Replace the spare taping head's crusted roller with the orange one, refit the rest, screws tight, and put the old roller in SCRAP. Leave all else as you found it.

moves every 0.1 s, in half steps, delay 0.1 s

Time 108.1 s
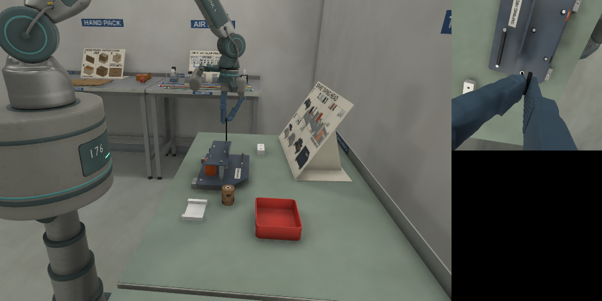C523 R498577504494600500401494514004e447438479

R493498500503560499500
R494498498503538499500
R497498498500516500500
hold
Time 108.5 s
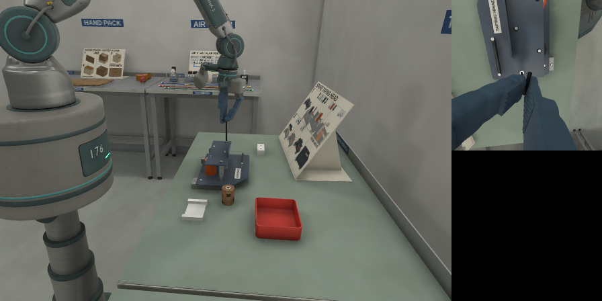C523 R498577505494600503411494545004e447438479

hold
R498498496501484498500
R498498496501468498514
R499498494500474500512
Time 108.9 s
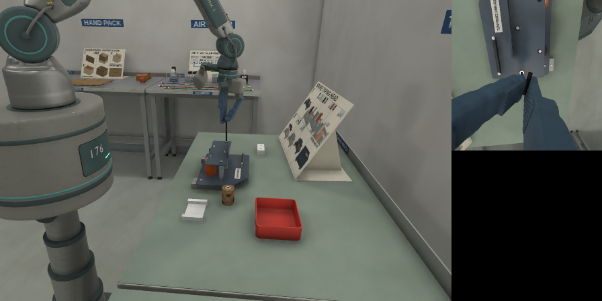C523 R498577504494600503408494538004e447438479

R499496497
hold
R498492499
R494478498
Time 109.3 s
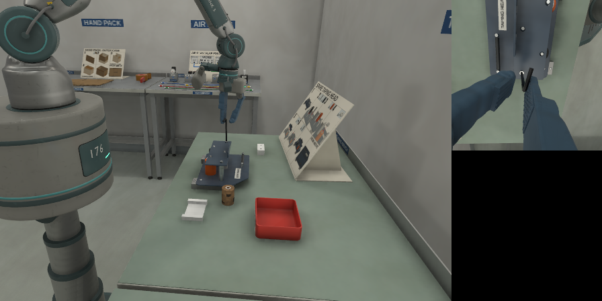C523 R498577504494600502405494531018e447438479

R494460498502502501500
R499456497507514507500
R506466492513530516500
R510486488520544525500
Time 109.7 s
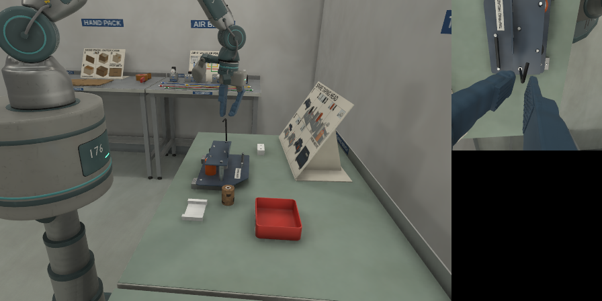C523 R498570504491599506408489538018e445435477

R512500489521552533500
R512506489521556538500
R511508491517554540500
R508508488515552543500
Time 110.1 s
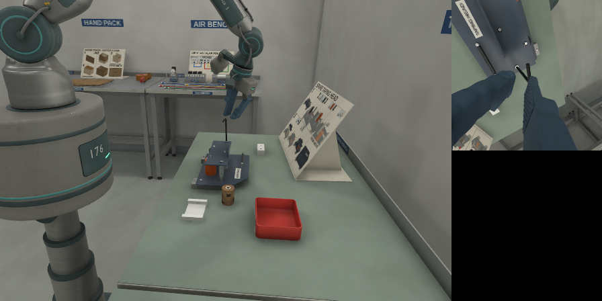C523 R501570502473592527435462566018e453440469

R510506488514550545500
R512506486511548548500
R510506488509546552500
R510506488505542554500
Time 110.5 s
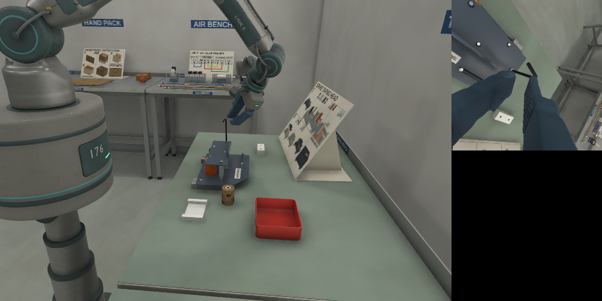C523 R504572500456577547480441578018e464453461

R509506489504540555500
R506508492502536559500
R503508495501532560500
R501508498500528562500
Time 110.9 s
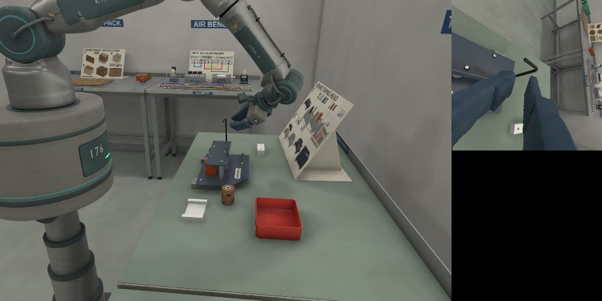C523 R506573498444554563529441576018e473470454

R497508501499526564500
R493510503498522565500
R491510506498518568500
R489512509498514565500
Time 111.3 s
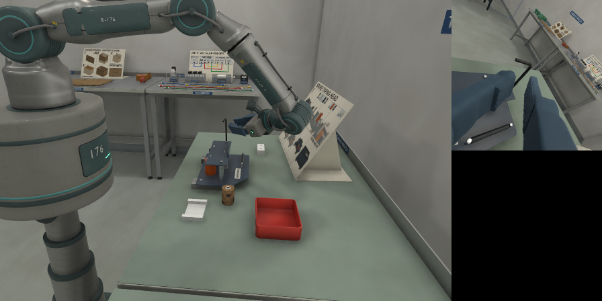C523 R507576498437526573565466568018e478490450

R486512510496510560500
R487508508498504547500
R491504506499502531500
R495500504500502514500
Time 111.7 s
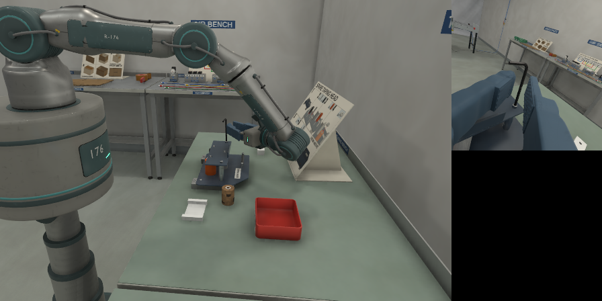C523 R505578500435503576576497565018e479509449

hold
R496496499502500501500
hold
R497498498500500500500
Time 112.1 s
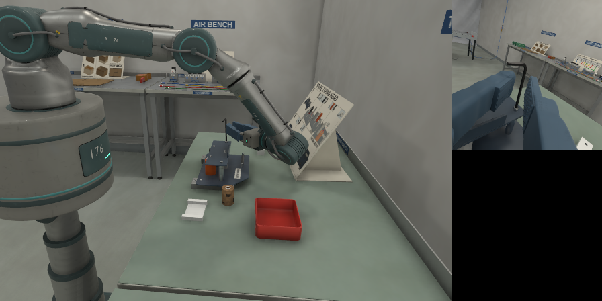C523 R505578501436500577577500564018e478512450

R496498502
R486502514502502501500
R477504528503504502500
R472502532
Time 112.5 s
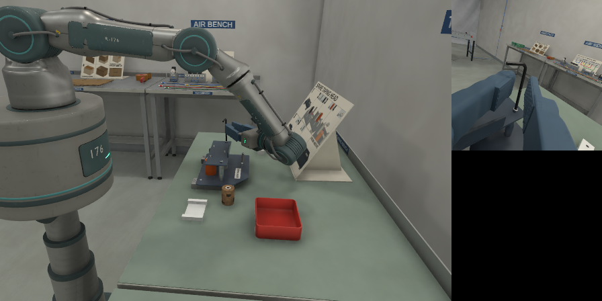C523 R503579503436499577577500564018e478511450

R474500528502502501500
R477498523
R480498520
R486496510
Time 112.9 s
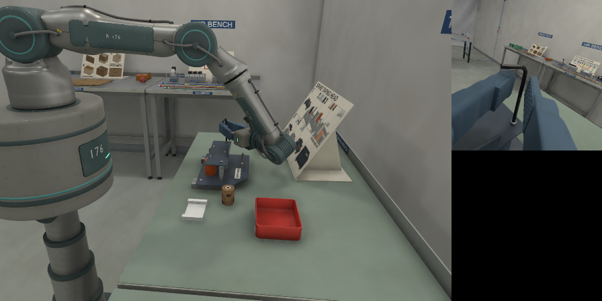C523 R499580509438497578578500562018e478509454

hold
hold
R497496498500500500482
hold
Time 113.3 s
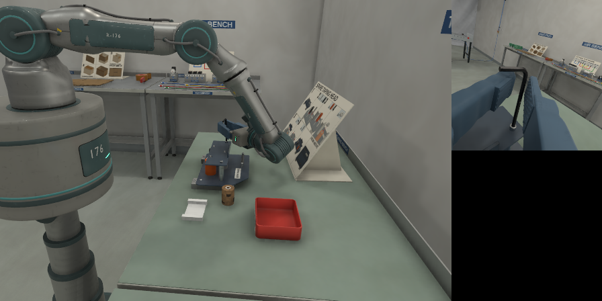C523 R498579510438497578578500562018e478507455

hold
R498498499
hold
hold
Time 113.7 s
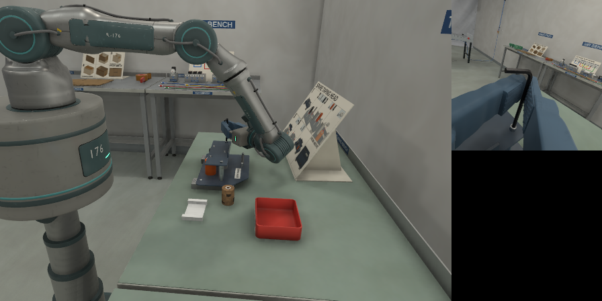C523 R497579510437497578578500563004e478507455

R498482499
R498464496501500498500
R494450487501498491500
R487448472503496481500
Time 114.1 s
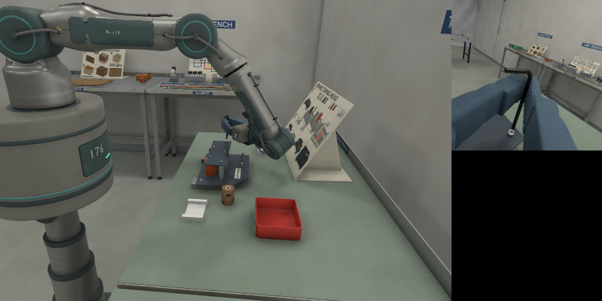C523 R498575509438497578578499562004e478504455

R479468445506490461500
R470492418509484443500
R467506404511480436500
R467508401512476434500
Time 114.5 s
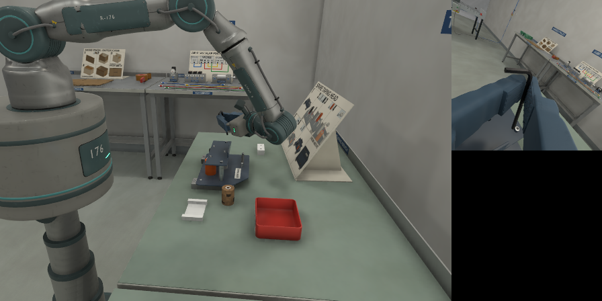C523 R493570497434514574569472567004e477488450

R466508403511472436500
R466508403510468437500
R467508401511464440500
R468510403510460442500
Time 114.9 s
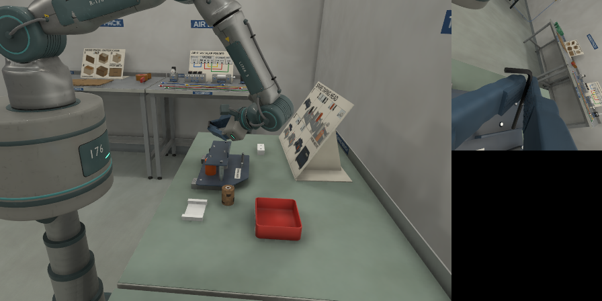C523 R486572476433539563534440573004e473473441

R470512404510456444500
R471518406509454446500
R471528409510452449500
R472538415508448452500
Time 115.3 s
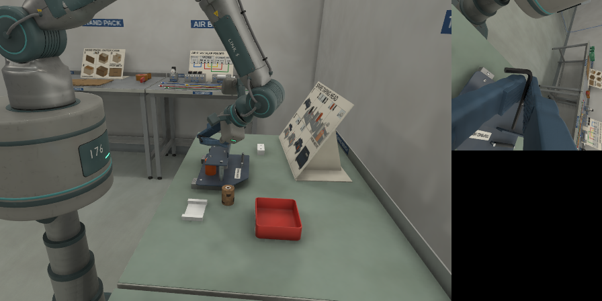C523 R480576456437561547484430569004e467460434

R477550422506446454500
R479560426504444457500
R480568429502442461500
R482572433501440462500
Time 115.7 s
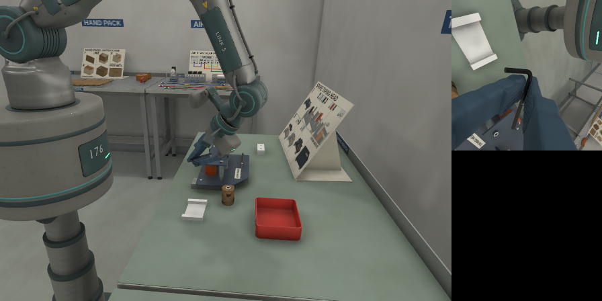C523 R475588439445579528438439549004e464455431

R484570437500440467500
R484564441499444473500
R486550455497456479500
R491532470497470486500
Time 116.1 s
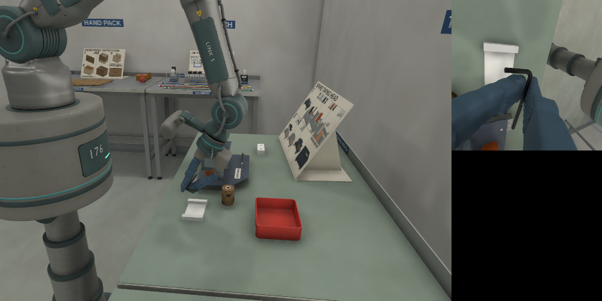C523 R472602426456589509412455517004e465456429

R495516485497484493500
hold
hold
hold
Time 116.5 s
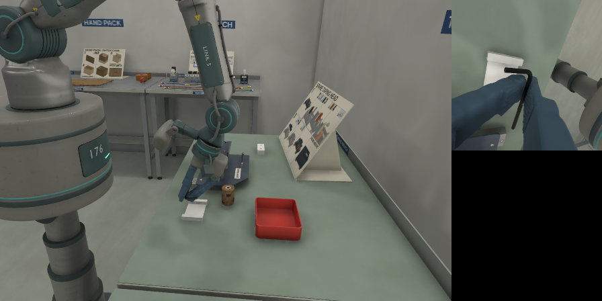C523 R471606423460591503409460508004e465457428

hold
hold
R499498502
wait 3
R497518505
R497540508
R499546509502500501500
